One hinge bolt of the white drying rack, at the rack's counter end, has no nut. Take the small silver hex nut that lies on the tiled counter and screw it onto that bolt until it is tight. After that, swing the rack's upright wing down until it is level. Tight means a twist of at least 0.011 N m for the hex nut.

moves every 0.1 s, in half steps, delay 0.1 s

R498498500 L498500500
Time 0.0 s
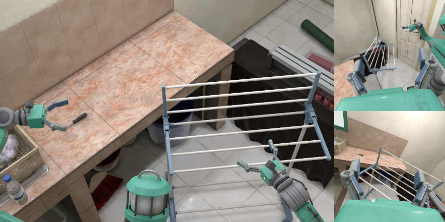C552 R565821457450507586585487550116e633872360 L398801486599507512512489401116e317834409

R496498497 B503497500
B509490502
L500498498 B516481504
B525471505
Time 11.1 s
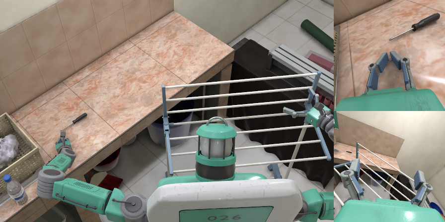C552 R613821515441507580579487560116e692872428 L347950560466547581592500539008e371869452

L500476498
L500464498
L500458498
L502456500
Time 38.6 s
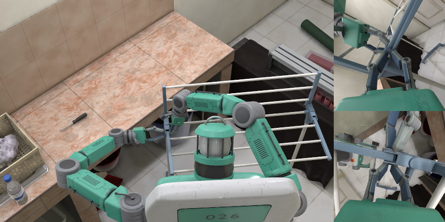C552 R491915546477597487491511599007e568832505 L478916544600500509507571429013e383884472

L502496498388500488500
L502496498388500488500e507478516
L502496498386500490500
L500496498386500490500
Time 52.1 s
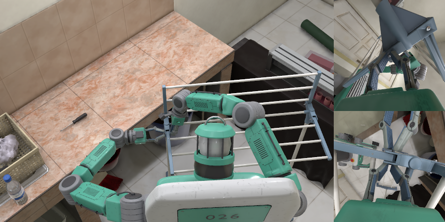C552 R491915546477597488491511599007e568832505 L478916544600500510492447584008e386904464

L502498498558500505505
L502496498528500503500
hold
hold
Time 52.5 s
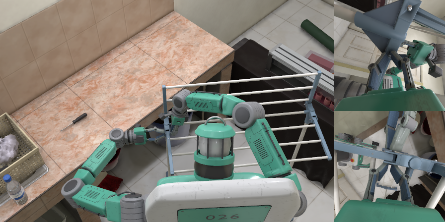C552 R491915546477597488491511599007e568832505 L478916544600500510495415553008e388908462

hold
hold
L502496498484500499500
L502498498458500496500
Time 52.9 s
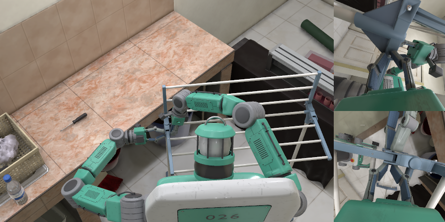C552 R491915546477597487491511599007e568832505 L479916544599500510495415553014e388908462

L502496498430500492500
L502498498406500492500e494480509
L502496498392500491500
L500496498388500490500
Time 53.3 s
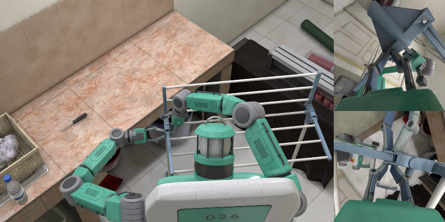C552 R491915546477597487491511599007e568832505 L479916544600500510492449585013e387905464

L500496498386500490500
L502496498388500490500
L502496498386500490500e498476512
L500496498386500488500
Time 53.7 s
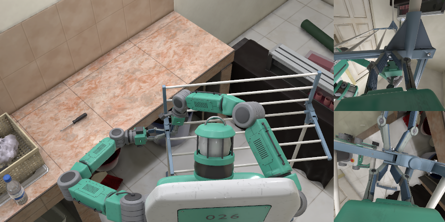C552 R491915546477597487491511599007e568832505 L479916544600501509491538592013e384896467

L501498496386500488500
L502498498388500490500
L502496498388500490500
L502496498386500490500e501474516
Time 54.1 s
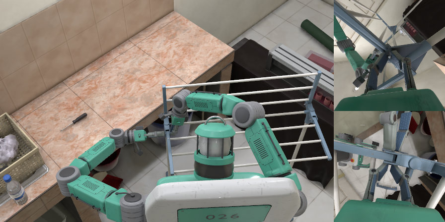C552 R491915546477597487491511599007e568832505 L479916544600500509496590544013e384892469

L502496498386500490500
L502496498388502490500e503478515
L502496498388500490500
L503498496386500490500
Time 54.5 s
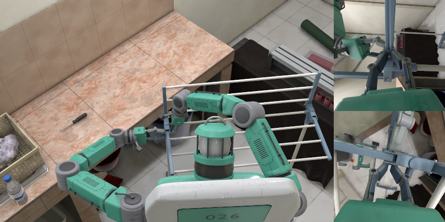C552 R491915546477597487491511599007e568832505 L479916544600500509503593464013e383886471

L502496498386500490500
L502496498388500488500e506482513
L502496498386500488500
L503498496386500490500
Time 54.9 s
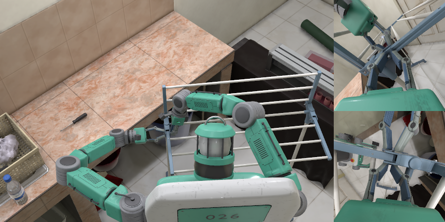C552 R491915546477597487491511599007e568832505 L479916544600500509509536407013e384880474

L502496498386500490500
L502496498386500490500
L500496498388500490500e509478516
L502496498388500490500
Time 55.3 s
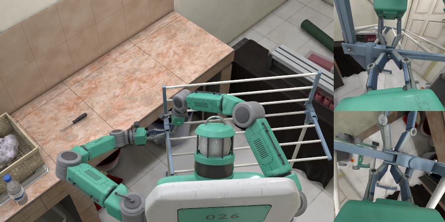C552 R491915546477597487491511599007e568832505 L479916544600500510509456411013e385874477

L503496496386500488500
L502496498386500488500
L502496498388500490500e515474519
L502496498388502490500
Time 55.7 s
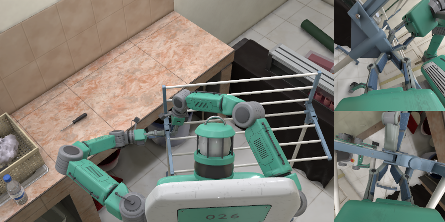C552 R491915546477597487491511599007e568832505 L478916544599499510502404472014e387868480

L502496498396500490500
L502498498414500493500
L502498498442500495500
L502496498474500497500
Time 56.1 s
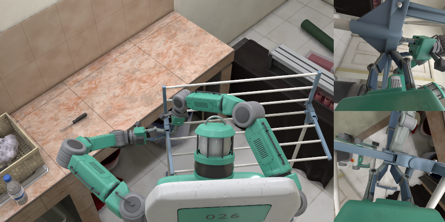C552 R491915546477597487491511599007e568832505 L479916544599500510496410544014e390862483

hold
hold
hold
L503496496500500500494
hold
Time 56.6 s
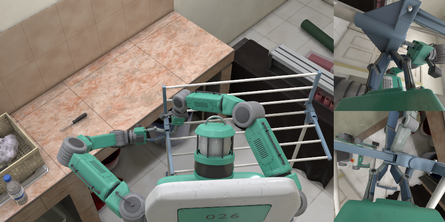C552 R491915546477597487491511599007e568832505 L479916544599500510494416554014e390861484

hold
L500498498
hold
hold
L500498498516500503497
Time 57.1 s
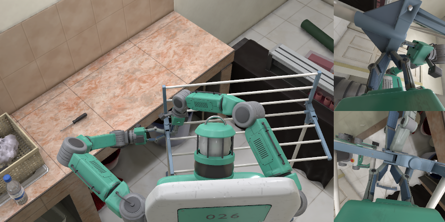C552 R491915546477597487491511599007e568832505 L479916544599500510494416554008e390861484

Re492510500 L500498498542500506500e493518493
L500498498570500508500
L500496498594500508500
L500496498608500511500
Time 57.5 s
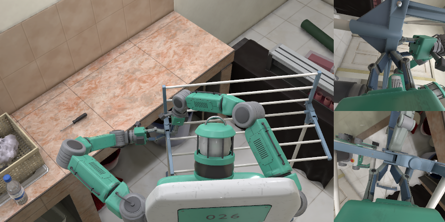C552 R491915546477597488491511599007e568832505 L479916544600500510497405530008e389864482

L502496498614500510500
L502496498614500510500e491538486
L500496498614500510500
L501494496614500510500
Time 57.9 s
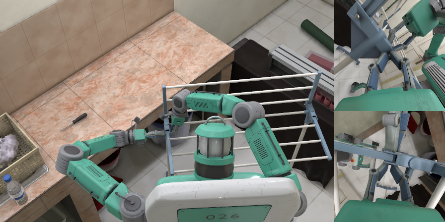C552 R491915546477597488491511599007e568832505 L479917544600500510505412452008e386870479

L501494496614500510500
L503494496614500510500e494534487
L503494496614500510500
L503494496614502510500
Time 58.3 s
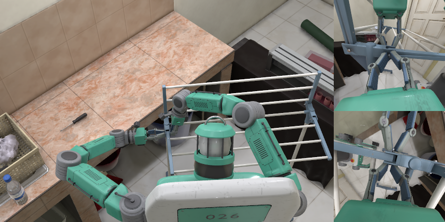C552 R491915546477596487491511599007e568832505 L479917544599500510510476403008e384876476

L501494496614502510500
L501494494614502510500e498534487
L503494495614500510500
L503494495614500510500
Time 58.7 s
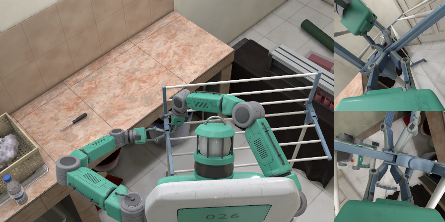C552 R491915546477596487491511599007e568832505 L479917544600500509508555417008e384882473

L503496495614502510500
L503496495614502510500
L501496494614502510500e504536489
L501496494614502510500
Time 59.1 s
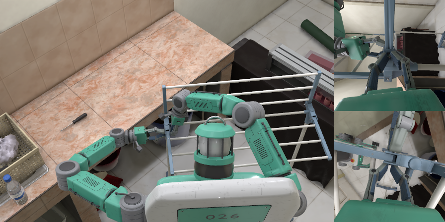C552 R491915545477596487491511599007e568832505 L479916544600500510500600495008e383889470

L501498494614502510500
L503498495614500510500
L503498495614500510500
L501498494614502512500e508536489
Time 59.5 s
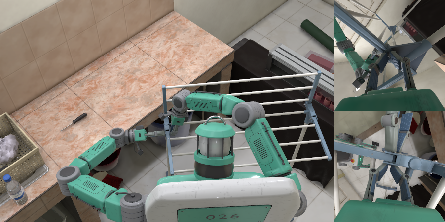C552 R491915545477597487491511599007e568832505 L479916544600500510494578563008e384893468

L501498494614502512500
L501498494614502510500
L503498496614500510500
L503498496612500510500
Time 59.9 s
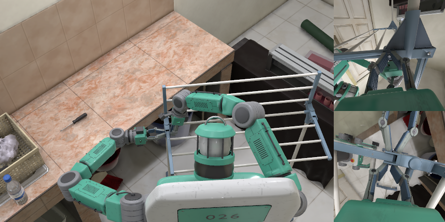C552 R491915545477597487491511599007e568832505 L479916544600501510490506599008e385900466

L501498496612500510500e514538489
L501498496604502510500
L501498496588502509500
L500498498560500506505
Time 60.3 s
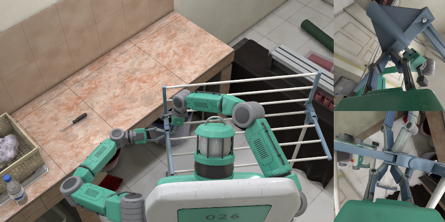C552 R491915545477597487491511599007e568832505 L479916544599500510493433574008e387906463

hold
L500498498506500501500
hold
hold
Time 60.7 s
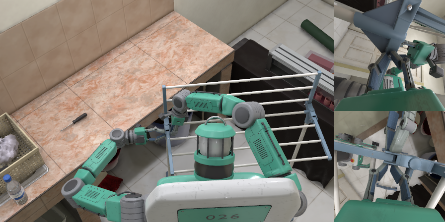C552 R491915545477597487491511599007e568832505 L479916544599500510495415553012e388908462

hold
L504494499486500499500
L504494499460500496500
L502494498430500492500e496488507
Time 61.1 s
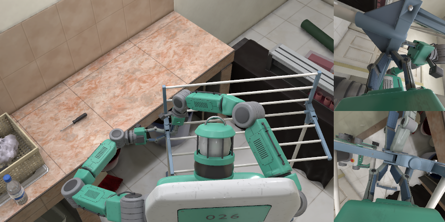C552 R491915546477597487491511599007e568832505 L479917544599500510495417556013e388908463

L500498498404500491500
L502498498390500489500
L502496498388500490500
L503496496386500490500
